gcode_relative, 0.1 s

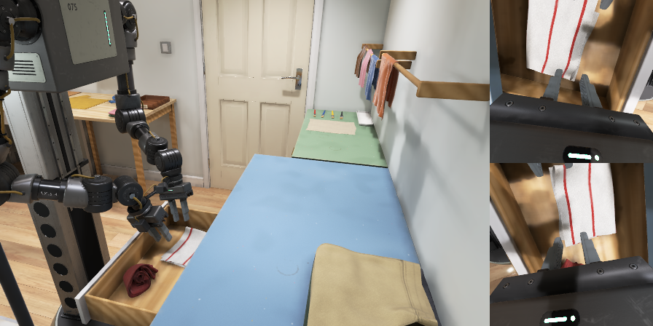R 342 -132 770, 31 23 -92, 95 -15 28, 33. L 358 -16 768, 24 -25 -94, -95 15 -28, 33. Base. Camera 749 -877 1410, -17 89 -42, 98 19 0

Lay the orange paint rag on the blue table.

T1 G91 G1 X0.2 Y0.1 Z12.1 A-0.2 B-1.6 C-0.1 S35.6
T2 G91 G1 X1.3 Y0.1 Z11.6 A0.1 B-1.6 C0.0 S35.7
